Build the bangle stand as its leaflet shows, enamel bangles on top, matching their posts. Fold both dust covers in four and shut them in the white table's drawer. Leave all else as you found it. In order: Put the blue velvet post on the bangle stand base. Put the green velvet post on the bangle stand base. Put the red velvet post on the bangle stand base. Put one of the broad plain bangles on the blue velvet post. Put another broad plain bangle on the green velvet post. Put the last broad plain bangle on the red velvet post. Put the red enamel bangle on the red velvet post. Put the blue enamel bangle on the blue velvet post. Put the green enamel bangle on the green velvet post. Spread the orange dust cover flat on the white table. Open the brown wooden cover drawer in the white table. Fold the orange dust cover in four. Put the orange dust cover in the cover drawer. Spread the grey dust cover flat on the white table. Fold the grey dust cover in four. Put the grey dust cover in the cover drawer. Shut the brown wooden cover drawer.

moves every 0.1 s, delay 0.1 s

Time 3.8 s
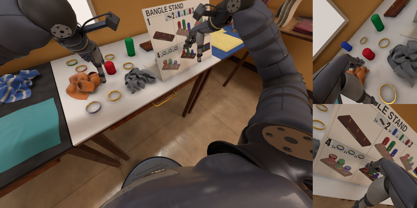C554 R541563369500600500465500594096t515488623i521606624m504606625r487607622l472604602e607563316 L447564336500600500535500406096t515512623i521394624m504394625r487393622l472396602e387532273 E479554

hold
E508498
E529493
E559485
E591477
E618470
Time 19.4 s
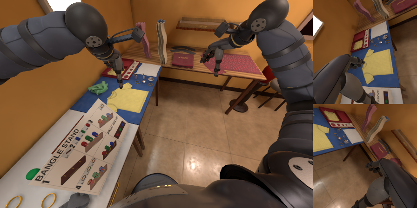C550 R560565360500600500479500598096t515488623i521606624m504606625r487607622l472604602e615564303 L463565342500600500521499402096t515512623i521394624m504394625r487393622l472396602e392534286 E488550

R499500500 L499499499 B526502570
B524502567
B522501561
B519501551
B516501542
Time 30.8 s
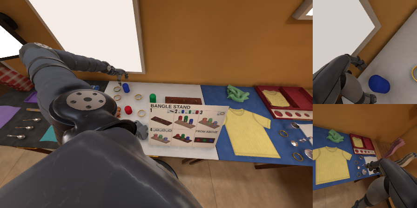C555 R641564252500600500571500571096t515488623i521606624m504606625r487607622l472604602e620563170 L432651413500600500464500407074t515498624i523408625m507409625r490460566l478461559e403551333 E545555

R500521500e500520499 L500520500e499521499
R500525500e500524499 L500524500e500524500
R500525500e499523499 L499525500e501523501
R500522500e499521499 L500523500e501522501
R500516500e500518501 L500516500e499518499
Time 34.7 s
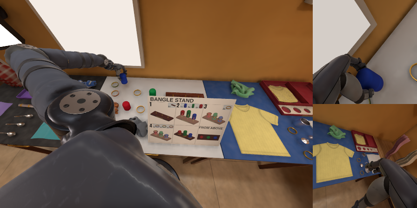C555 R641564252500600500571500571096t515488623i521606624m504606625r487607622l472604602e620564170 L435635412500600500459500409042t515483624i523425625m506427625r490457556l478458551e397549326 E545555

L530481492500503500500
L532484491500503500500
L533486490500502500500
L534488490500503500500
L535489491500504500500
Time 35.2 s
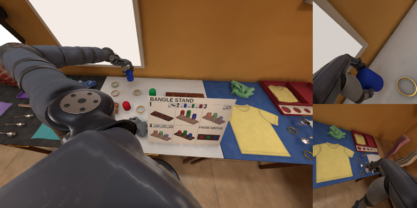C555 R641564252500600500571500571096t515488623i521606624m504606625r487607622l472604602e620563170 L452626407500600500454500411042t515483624i524425625m506427625r490457556l478458551e398548326 E545555

L535490492499504500500
L535492492499505500500
L535493492500505500500
L536492492500505499500t503465490
L536493492500505499500
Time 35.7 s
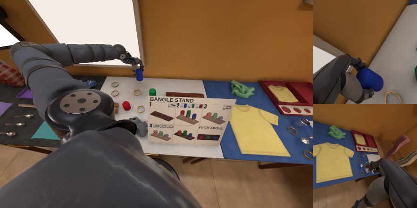C555 R641564252500600500571500571096t515488623i521606624m504606625r487607622l472604602e620564170 L472621403500600500446500416042t515483624i524425625m506427625r490457556l478458551e402550332 E545555

L536494492500505500500
L536495492500505500500
L536496493500505500500
L536497492500505500500
L536497491500504500500t502466490i498519495m500515495
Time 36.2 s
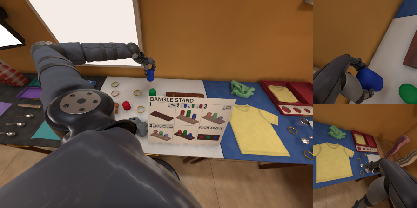C555 R641564252500600500571500571096t515488623i521606624m504606625r487607622l472604602e620564170 L492618398500600500438500421042t515483624i524425625m506427625r490457556l478458551e411553340 E545555

L536498491500504500500
L536499491500505500500
L535500490500505500500
L535500490500505499500
L535501490500505499500
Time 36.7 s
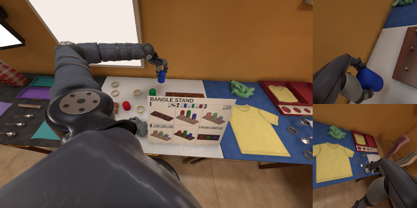C555 R641564252500600500571500571096t515488623i521606624m504606625r487607622l472604602e620564170 L512618393500600500432499427042t514483624i524425625m507427625r490457556l478458551e422557348 E545555

L535501490501505500500
L536502489501505500500
L536502489500505500500
L535503489500505500500
L535503490500505500500t504466490e528504509
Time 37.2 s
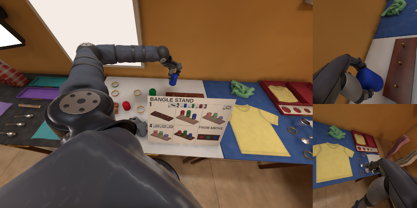C555 R641564252500600500571500571096t515488623i521606624m504606625r487607622l472604602e620563170 L532619387500600500425500434042t514483624i524425625m507427625r490457556l478458551e437561354 E545555

L532504490500504500500e528503508
L529504490500504500500e525503506
L523503492500503499500
L516502494500502499500
L508501497
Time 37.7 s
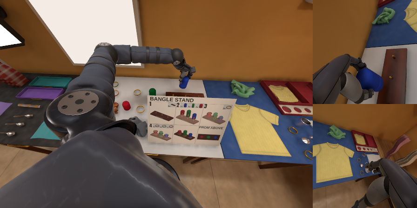C555 R641563252500600500571500571096t515488623i521606624m504606625r487607622l472604602e620563170 L548620382500600500420500440042t514483624i524425625m507427625r490457556l478458551e449562357 E545555

hold
hold
L506501499500501500500
L514502497500502500500
L522503495500502500500
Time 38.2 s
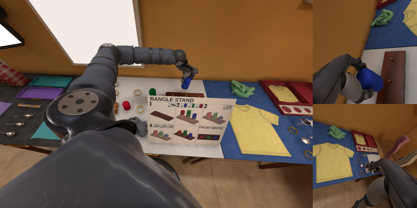C555 R641563252500600500571500571096t515488623i521606624m504606625r487607622l472604602e620563170 L551621382500600500419500441042t514483624i524425625m507427625r490457556l478458551e453563357 E545555

L526504495501502500500
L528504495501502500500t505466490
L528504495500502500500
L528504495500502500500
L527504494500503500500
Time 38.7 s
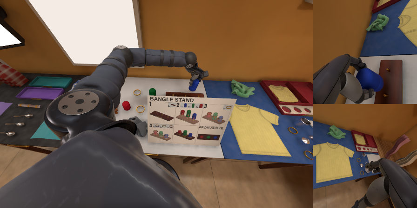C555 R641563252500600500571500571096t515488623i521606624m504606625r487607622l472604602e620563170 L566623379500600500417500444042t515483624i524425625m507427625r490457556l478458551e467566357 E545555

L525504495
L522504496500502499500
L517502497
L511501498501501500500
L505500499
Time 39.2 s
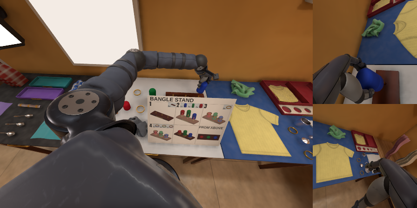C555 R641563252500600500571500571096t515488623i521606624m504606625r487607622l472604602e620563170 L578625377500600500415500447042t515483624i524425625m507427625r490457556l478458551e478568355 E545555

hold
hold
L500503499
L500508499e502499500
L500513499e501502499
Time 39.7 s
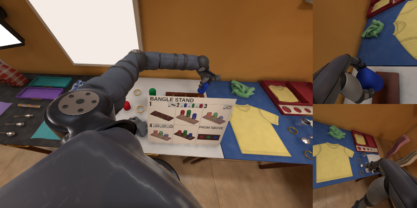C555 R641563252500600500571500571096t515488623i521606624m504606625r487607622l472604602e620563170 L579628376500600501415500448042t515483624i524425625m507427625r490457556l478458551e479568355 E545555

L500514500
L500515499499500499500
L500513499
L500510499
L500507500
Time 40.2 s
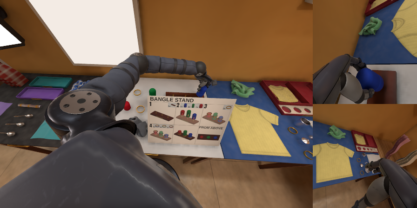C555 R641563252500600500571500571096t515488623i521606624m504606625r487607622l472604602e620563170 L579635376501600500415500448042t515483624i524425625m507427625r490457556l478458551e479572354 E545555

hold
hold
hold
L499500500
L499502500
L500504499t503465490m499514496
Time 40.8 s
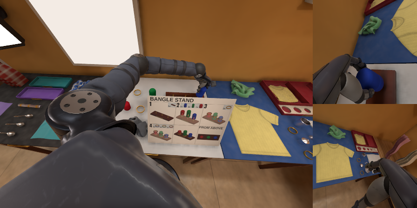C555 R641563252500600500571500571096t515488623i521606624m504606625r487607622l472604602e620563170 L579637376501600500415500448042t515483624i524425625m507427625r490457556l478458551e479572354 E545555

L500504499
L500504500
L500504501
L500504500
L499504500
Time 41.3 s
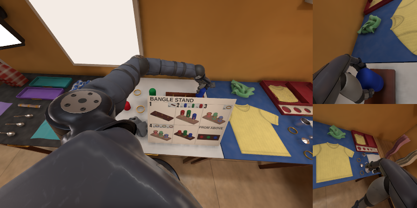C555 R641563252500600500571500571096t515488623i521606624m504606625r487607622l472604602e620563170 L579639376501600500415500448042t515483624i524425625m506427625r490457556l478458551e480574354 E545555

L499504500
L500504500
L500503499
L500503500t502466490
L500504500500499500500
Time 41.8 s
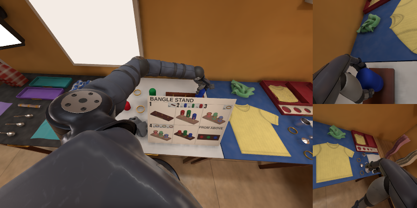C555 R641563252500600500571500571096t515488623i521606624m504606625r487607622l472604602e620563170 L579641376500600500415500448042t514483624i524425625m506427625r490457556l478458551e480575353 E545555

L500504500
L500504500
L500504499
L500503499
L499503500
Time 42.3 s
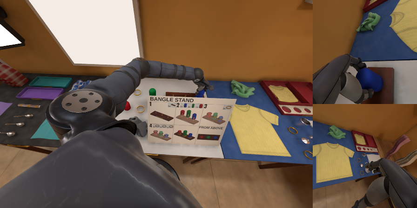C555 R641563252500600500571500571096t515488623i521606624m504606625r487607622l472604602e620563170 L579644376500600500415500447042t513483624i524425625m506427625r490457556l478458551e480576353 E545555

L499504500
L500504500
L500504500500500501500
L499504500
L499504500
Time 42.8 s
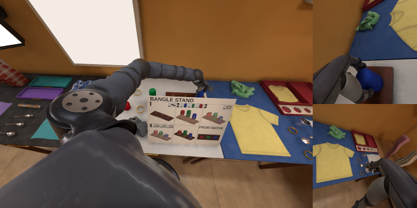C555 R641563252500600500571500571096t515488623i521606624m504606625r487607622l472604602e620563170 L579645376500600500415500447042t513483624i524425625m506427625r490457556l478458551e481577353 E545555

hold
Lt505466490
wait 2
L499505500
L499508500
L499509500
L499510500
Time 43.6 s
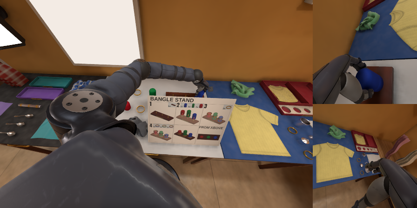C555 R641563252500600500571500571096t515488623i521606624m504606625r487607622l472604602e620563171 L579646377500600500415501447042t513483624i524425625m506427625r490457556l478458551e481577353 E545555

L499511500t505465489i498520495m500515495
L499512500t506464489
hold
L499513500t505460487m499517494
Li498520495
hold
Lt505459487
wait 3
L500506501
L499508500t506460487
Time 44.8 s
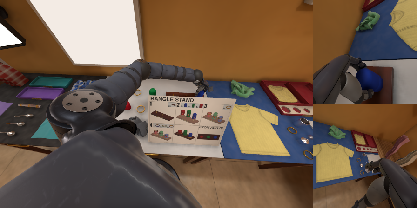C555 R641563252500600500571500571096t515488623i521606624m504606625r487607622l472604602e621563171 L579646377500600500415500447042t513483624i524426625m505428624r490457556l478458551e482577353 E545555

hold
L498506499
L499505500t505461488
L499503500
hold
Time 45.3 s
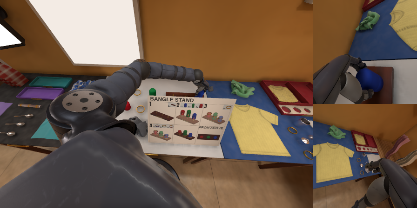C555 R641563252500600500571500571096t515488623i521606624m504606625r487607622l472604602e620563170 L579645376500600500415500447042t513483624i524426625m505427624r490457556l478458551e481577352 E545555

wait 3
Lt505462488i498519495m500516494
hold
hold
L499502500
L499500500
L499499500
L499498500
L499496500
L499495500
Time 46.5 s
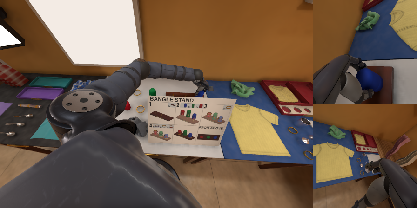C555 R641563252500600500571500571096t515488623i521606624m504606625r487607622l472604602e620563170 L579645376500600500415500447042t514483624i524425625m505427624r490457556l478458551e480577352 E545555

hold
hold
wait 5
L500502499t505458485i498522494m500518493
L500506499t505457485m500519493
L499510500
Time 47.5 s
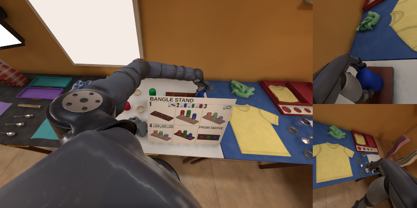C555 R641563252500600500571500571096t515488623i521606624m504606625r487607622l472604602e620563170 L579645376500600500415500447041t513483624i525426625m505427624r490457556l478458551e481577352 E545555

L499511500i497523494
L499514499
L499517499
L499519500
L499520500
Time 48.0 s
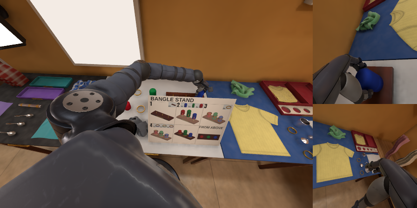C555 R641563252500600500571499571096t515488623i521606624m504606625r487607622l472604602e621564171 L580646377501600500415501447041t512483624i525426625m505428624r490457556l478458551e482578353 E545555

L499521500
L499522500
hold
L498522499
L498523499
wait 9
L500509501
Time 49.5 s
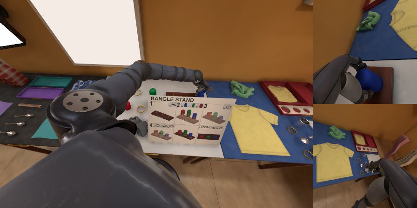C555 R641563252500600501571499571096t515488623i521606624m504606625r487607622l472604602e621564171 L580646377501600500416501447041t512484624i524427625m505428624r490457556l478458551e483578353 E545555

L499514500
L499513499
L497509499
L498506499
L498503499
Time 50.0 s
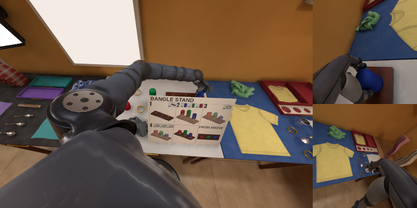C555 R641563252500600500571500571096t515488623i521606624m504606625r487607622l472604602e620563171 L579646377500600500415500447041t512484624i525427625m505428624r490457556l478458551e481578353 E545555

L498501499
L498500499
L499499499
hold
L499499499
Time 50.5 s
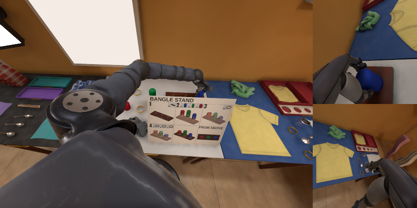C555 R641563252500600500571500571096t515488623i521606624m504606625r487607622l472604602e620563170 L579645376500600500415500447041t512483624i525426625m505428625r490457556l478458551e480578352 E545555

hold
L499499500
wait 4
L499498500
L499497500
L499496499
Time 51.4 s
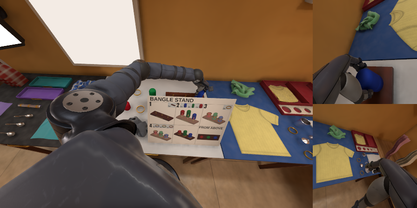C555 R641563252500600500571500571096t515488623i521606624m504606625r487607622l472604602e620563170 L579645376500600500415500447041t512483624i525426625m505428625r490457556l478458551e480578352 E545555

L499496499
L499497500
hold
hold
hold
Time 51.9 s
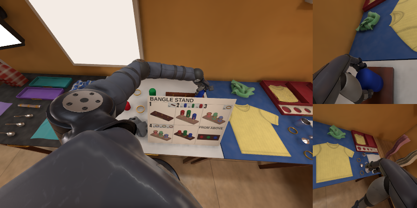C555 R641563252500600500571500571096t515488623i521606624m504606625r487607622l472604602e620563170 L579644376500600500415500447041t512483624i525426625m505428625r490457556l478458551e480577352 E545555

hold
L499501499
L499503499
L499504499
L499505500
L499506500
L499506499
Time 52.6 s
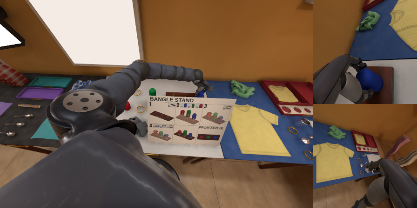C555 R641563252500600500571500571096t515488623i521606624m504606625r487607622l472604602e620563170 L579645376500600500415500447041t512483624i525426625m505428624r490457556l478458551e481578352 E545555

L499506499
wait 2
L499505499t503477495i498511498m500510497
L499504499t500499500i500500501m500501500
L499503499t500501500i500499500m500499500
L499502499t500503500i500498500m500498500
Lt500503500i500497500m500497500
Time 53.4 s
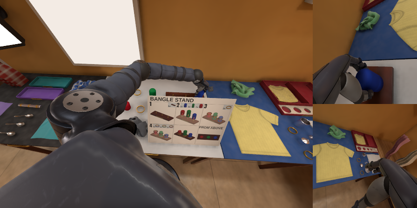C555 R641563252500600500571500571096t515488623i521606624m504606625r487607622l472604602e620563170 L579645376500600500415500447046t512486624i525424626m505426625r490457556l478458551e481578352 E545555

Lt501507500i500493500m500492500r500501502l500501501
Lt502512500i499484500m501482500r500503503l500500503
Lt503510500i499488499m501486500r500502506l500501504
Lt502506500m501492500r500501504l501503504
Lt501501500i500499500l501502505
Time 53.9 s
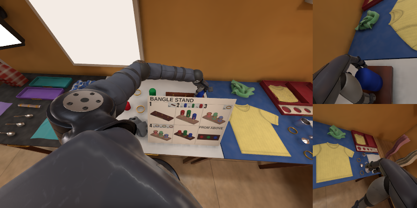C555 R641563252500600500571500571096t515488623i521606624m504606625r487607622l472604602e620563170 L579646376500600500415500447073t514497624i524410625m506409625r490460560l478459554e481578352 E545555

Lr500500502
hold
Lr500500502l500500502
Lr500500502
L500498500
L500491500r500500502
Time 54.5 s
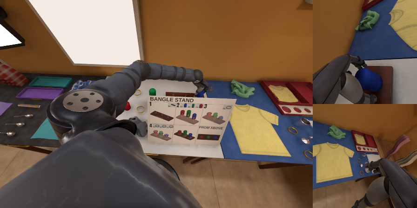C555 R641563252500600500571500571096t515488623i521606624m504606625r487607622l472604602e620563170 L579646376500600500415500447074t515497624i524409626m506409625r490460564l479461560e481578352 E545555

L499482501
L498473501500499500500
L497466500500498500500e493484506
L489467500500498500500e487481508
L481472501500498500500
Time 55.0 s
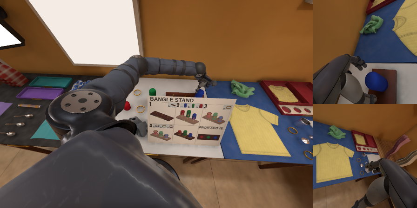C555 R641563252500600500571500571096t515488623i521606624m504606625r487607622l472604602e620563170 L576631376500600500416500445073t515497624i524409626m506409625r490460566l479461560e476571355 E545555

L472480502500498500500
L467487502500498500500
L464491502499498500500
L464493501499498500500
L464495501
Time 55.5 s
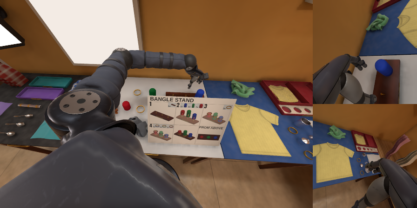C555 R641563252500600500571500571096t515488623i521606624m504606625r487607622l472604602e620563170 L558623377501600500419501442073t515497624i524409626m506409625r490460566l479461560e458567357 E545555

L464496502500499501500
L464496502500498500500
L464497502
L464497502499499500500
L464497501499499501500
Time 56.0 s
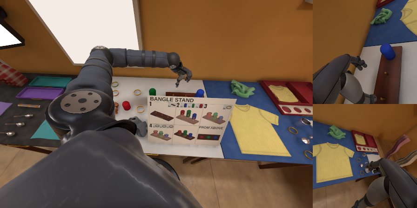C555 R641563252500600500571500571096t515488623i521606624m504606625r487607622l472604602e620563170 L538621378501600500420501440073t515497624i524409626m506409625r490460566l479461560e439563354 E545555

L463499501500498501500
L463499501500498500500
L464499501
L464501501500498500500
L464504500
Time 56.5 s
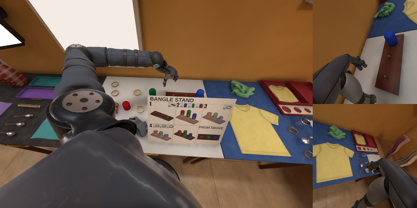C555 R641563252500600500571500571096t515488623i521606624m504606625r487607622l472604602e620563170 L518621379501600501422501437073t515497624i524409626m506409625r490460566l479461560e421558347 E545555

L464506500499498500500
L465509500
L466512500500499501500
L469513500500498501500
L473511500
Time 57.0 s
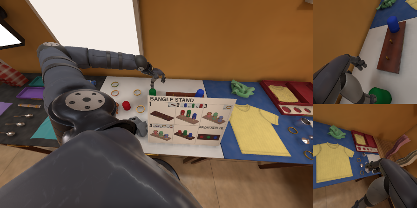C555 R641563252500600500571500571096t515488623i521606624m504606625r487607622l472604602e620563170 L499626379500600500425500434073t515497624i524409626m506409625r490460566l479461560e408553338 E545555

L480509500500499500500
L487507499
L493503500
hold
L500500500
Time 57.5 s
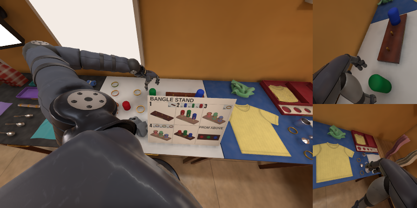C555 R641563252500600500571500571096t515488623i521606624m504606625r487607622l472604602e620563170 L492629379500600500425500434073t515497624i524409626m506409625r490460566l479461560e405550334 E545555

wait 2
L500505500
L500510500
L501514500
L501518500
L500519500
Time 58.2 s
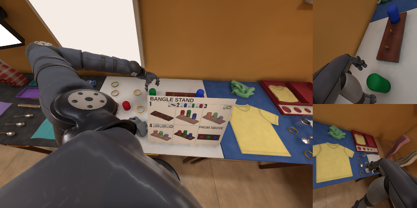C555 R641563252500600500571500571096t515488623i521606624m504606625r487607622l472604602e620563170 L492634379500600500425500434073t515497624i524409626m506409625r490460566l479461560e407552336 E545555

L500518499
L500517499
L501515500
L500512500
L500508500
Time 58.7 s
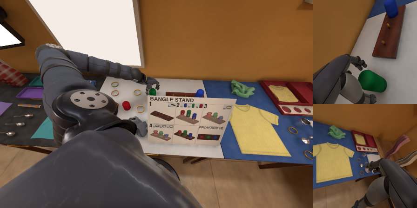C555 R641563252500600500571500571096t515488623i521606624m504606625r487607622l472604602e620563170 L493643378500600500425500434073t515497624i524409626m506409625r490460566l479461560e409555338 E545555

hold
hold
hold
Lt500490500i500507500m500509500
L500500500t500487500i500511500m500512500
Lt500487500i500511500m500512500
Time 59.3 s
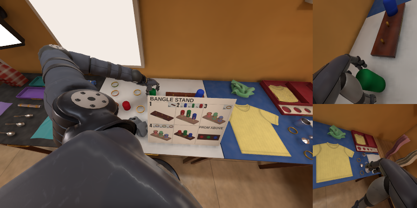C555 R641563252500600500571500571096t515488623i521606624m504606625r487607622l472604602e620563170 L493645379500600500425500434065t515493624i524413626m506413625r490460566l479461560e410555339 E545555

Lt500489500i500511500m500512500
Lt500499500i500508500m500507500
Lt501493499i499503499m500502499r500500499l500500499
Lt502475495i498509498m500507497r500500497l501500497
Lt504459487i498516496m500514495
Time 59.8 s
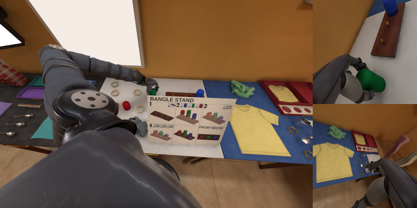C555 R641563252500600500571500571096t515488623i521606624m504606625r487607622l472604602e620563170 L493645379500600500425500434045t515484624i524423625m506424625r490460565l478461559e410555339 E545555

Lt504460487i498519496m499517495r500500497
Lt504458485i498524494m499522493r500500497l501500497
Li497525494
Lr499500497
Lt505458484i497523494r499500497l500500498
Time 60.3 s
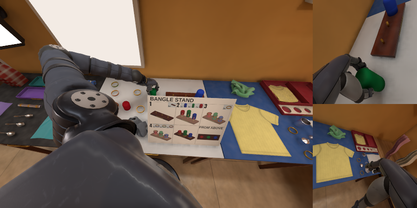C555 R641563252500600500571500571096t515488623i521606624m504606625r487607622l472604602e620563170 L493645379500600500425500434042t514482624i524424625m505425625r491460560l480461555e410555339 E545555

hold
Lt504459485i498522495m501519494r500499498l500499498
Lt504461486i498521495r500499498
Lm500518494
Lt503463487i498520495r500499499l500499499
